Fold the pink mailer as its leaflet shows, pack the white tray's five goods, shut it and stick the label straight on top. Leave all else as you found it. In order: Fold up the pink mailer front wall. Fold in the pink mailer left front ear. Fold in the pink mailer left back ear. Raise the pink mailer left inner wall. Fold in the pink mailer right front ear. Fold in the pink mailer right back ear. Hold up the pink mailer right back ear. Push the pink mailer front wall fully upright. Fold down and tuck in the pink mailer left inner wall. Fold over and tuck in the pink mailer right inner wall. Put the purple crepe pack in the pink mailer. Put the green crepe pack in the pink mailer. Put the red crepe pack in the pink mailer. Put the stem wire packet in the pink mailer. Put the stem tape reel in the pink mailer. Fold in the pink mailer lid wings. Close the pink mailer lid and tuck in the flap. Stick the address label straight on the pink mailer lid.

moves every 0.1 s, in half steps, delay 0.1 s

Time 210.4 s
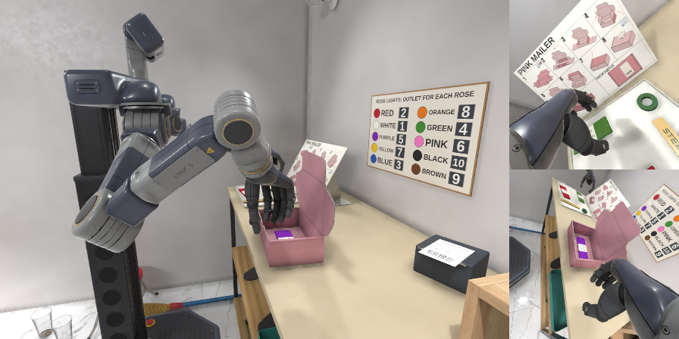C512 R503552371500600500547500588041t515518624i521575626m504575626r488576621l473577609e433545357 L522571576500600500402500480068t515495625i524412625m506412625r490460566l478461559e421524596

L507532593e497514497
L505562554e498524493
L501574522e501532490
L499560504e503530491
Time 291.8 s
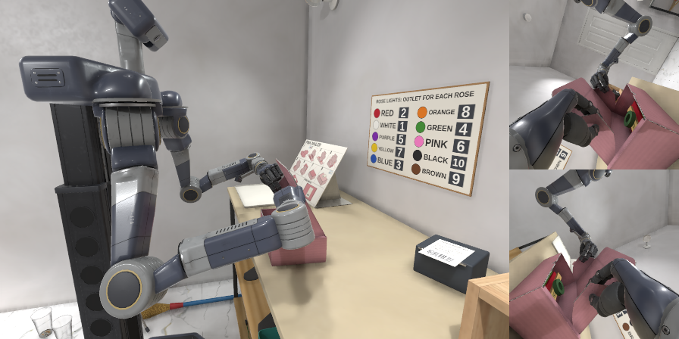C512 R525566414539563567471439574000t510538622i524553626m507553624r489543556l478542551e445573351 L519566468552563442513561578000t510462622i524448625m506448624r490457556l478458551e429577515

Rt516522492i494478489
Lt515479492i493522488
R493514509502492498500 L493514491498508498500
R485528508503492490500 L487528492499510488500t516478492i493522489
R481542506504492484500t517522491i494477488m499494497 L483542494500510482500
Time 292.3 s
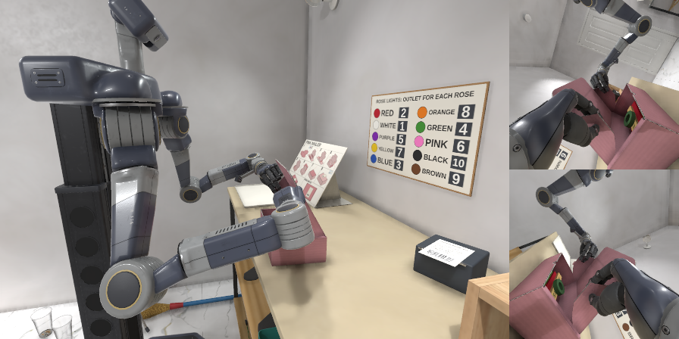C512 R524566414539563567470440574000t510538622i524553626m507553624r489543556l478542551e445573351 L519566468552563442513561578000t510463622i524449625m506448624r490457556l478458551e428577515

R479552504504490480500 L480552496500508480500
R481554504504492480500e474514531 L483552494500508482500
R485548504504492484500 L487546494500508484500
R495526506502492498500 L496526496498508496500
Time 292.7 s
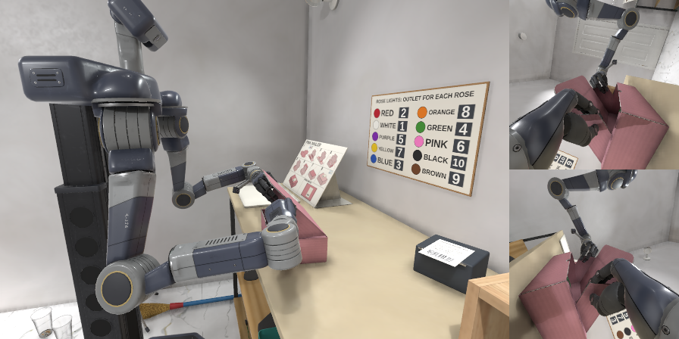C512 R521575413549554568459445573000t508539621i524552625m506553624r489543556l478542551e437578360 L515575468562554443525555579000t508461622i525448625m506447624r490457556l478458551e423580504

R513498506500492516500 L514496500498506516500
R532480502499492524500 L532480498497506526500e539478583
R547480495499494524500 L547478491495506524500
R556488488500494518500 L556486484496504518500
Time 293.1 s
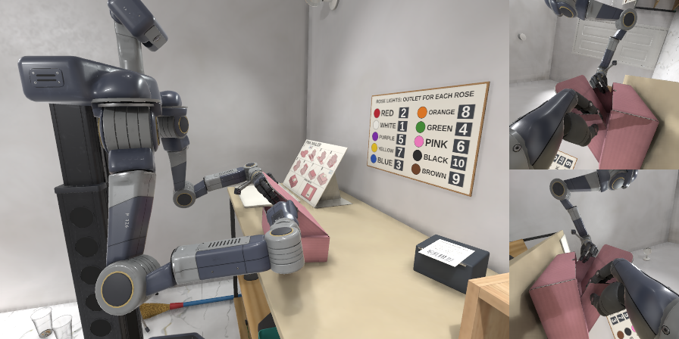C512 R522575413547555569459444572000t508539621i524553625m506554624r489543556l478542551e441576356 L516575468560555442525556579000t508461622i525447625m506447624r490457556l478458551e425579509

R561496481 L561496475t519480492
R559502478 L556502472
R550506482 L547506475
R534506488 L532506484
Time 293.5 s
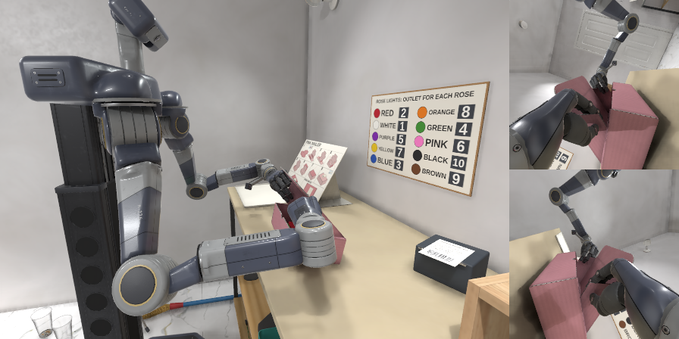C512 R534572410542559569464442573000t509539621i524553625m506554624r489543556l478542551e453569348 L528572465555559442520559579000t509461622i525447626m506447624r490457556l478458551e436574519

R515506496 L515506492
L503506494498504502500
hold
R500508502502494504500
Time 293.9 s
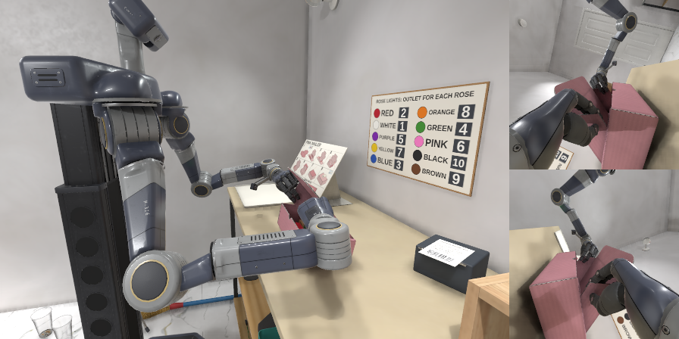C512 R540572408542559569464442573000t509539621i524553625m506554624r489543556l478542551e458567346 L533572463556559442520558579000t509461622i525447626m506447624r490457556l478458551e440572520

hold
hold
R498502500502494504500t510510497i497488495m500497498 L498502496500506504500t510489497i496512495m500504498
R498498500499492506500t500499500i500499500m500499500e513488487 L498498496499508506500t499500500i500501500m500501500
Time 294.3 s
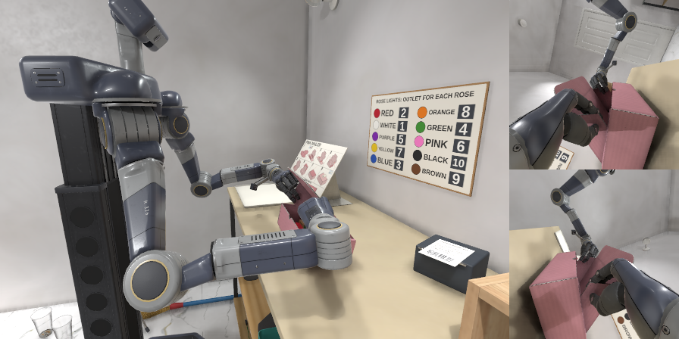C512 R540572408542559569463442573000t509539621i524553625m506554624r489543556l478542551e458567346 L534572463556559442520558579000t509461622i525447626m506447624r490457556l478458551e440572520

R498494500499492506500t500498500i500501500m500501500 L498494498499508506500t500502500i500499500m500499500
R496490500499492506500t501497501i499501500m500503500 L496490498499506506500t501503500i500499499m500497499
R496488500t501496500i499502499m500504499 L496488500500506504500t502504500i499498499m500496499
R496486498500496502500t503491501i500511500m500510500r500499502l500499501 L494488501500506504500t503508501i500489500m500490500r500501502l500501501
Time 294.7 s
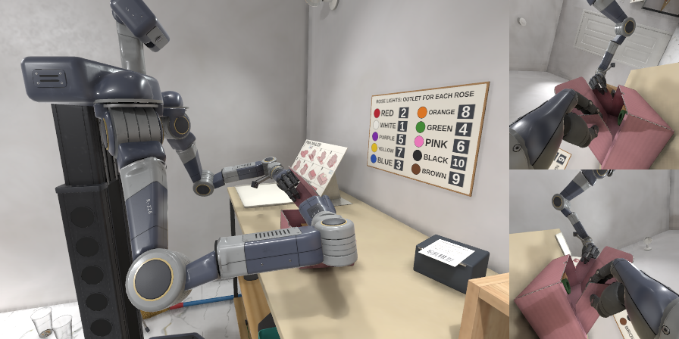C512 R540570407538562569463441572004t508536621i524556626m506555625r489543556l478542551e460565344 L534570463553561441520558579004t508464622i525445626m507445625r490457556l478458551e442571522

R488480485t506485502i500515499m500513501r500500504l500500503 L484480514500502500500t506514502i500485500m500487501r500502506l501502505e495494511
R477470469502502498500t505489502i500511500r500499504l501499503 L475468529500498498500i499489500m500489501l500501504e480498514
R471454454504512500500t503496502r501497504l501498506 L477452546506494503500t503504501r500500502l501502504e487488525
R468440448503522506500t502501501r501498504 L491442557513492512500r500500504l501501504e509468545
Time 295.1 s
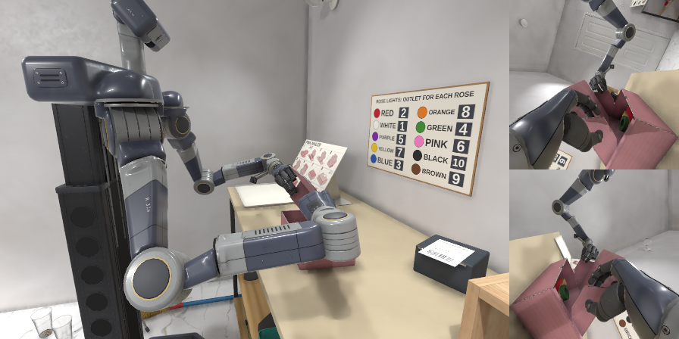C512 R539567405536562570463441572027t512525623i524568625m506567625r490542559l478541553e458565343 L532567465551562440521559578027t512475623i525433625m507434625r490459560l478460554e441570524

R475434455504534517500r500498503l500500503 L526442559525490525500t501498500r500501505l501501504
R485434468505542527500r500500502l500500502 L560446555536488536500
R491434475505546531500r500500502e457500487 L575448549540488539500r500500502
R491436475503548530500 L573450545540488537500l500500501
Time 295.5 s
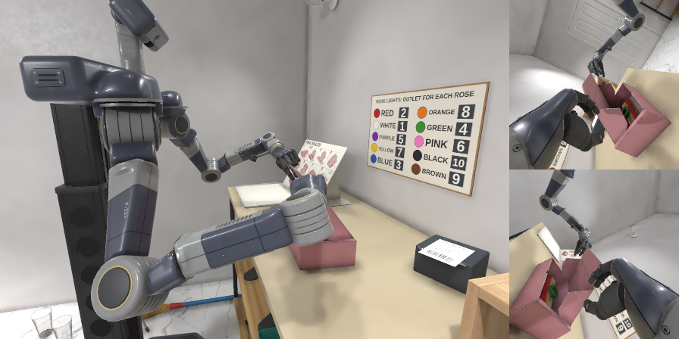C512 R533553394545564562488436576031t515524624i524570626m506570625r490539564l478540558e448567341 L535555479543579457505546589031t515477624i524430625m507430625r490460565l479461559e451557537

R487436474505548531500r500500502l501500501 L556458535533490530500
R487438476505546529500 L537468524522492521500
R490450483503536523500 L517484514511496509500
R493466489502526514500
